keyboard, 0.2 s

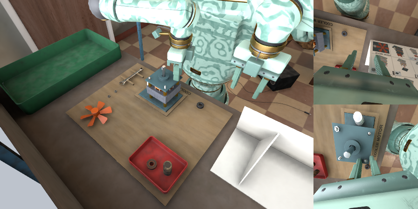R 61 426 500, 0 100 0, 35 0 94, 24. L 234 364 359, 0 100 0, 76 0 -65, 52. Base. Camera 1375, -2 76 65, 100 3 0

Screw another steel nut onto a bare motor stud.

R> a1 r15 w1 q1
